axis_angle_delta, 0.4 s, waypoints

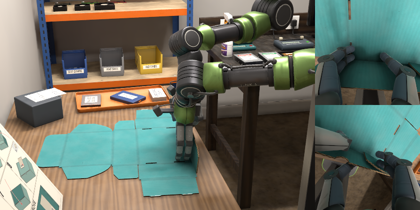R 352 -51 53, 19 -15 -97, 53 -82 23, 38, tips 0 -28 145, 12 27 146, -12 28 147. L 376 63 20, 8 1 -100, 0 -100 -1, 60, tips 0 39 146, 12 -37 147, -12 -38 147. Base. Camera 513 1135 596, -6 -92 -38, -100 8 -2

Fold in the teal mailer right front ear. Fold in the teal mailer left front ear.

right position: -0.7 0.0 3.2; rotation: 0.54 -0.59 0.61 0.1; gripper: 6.7; thumb: 0.0 -1.8 -0.1; index: 0.0 1.1 0.0; middle: 0.0 1.3 -0.2
left position: -0.1 0.0 -1.0; rotation: 1.00 -0.01 0.09 0.1; gripper: 6.2; thumb: 0.0 0.3 0.1; index: 0.0 0.0 0.0; middle: 0.0 0.4 0.1
base: 0.0 0.0 0.0
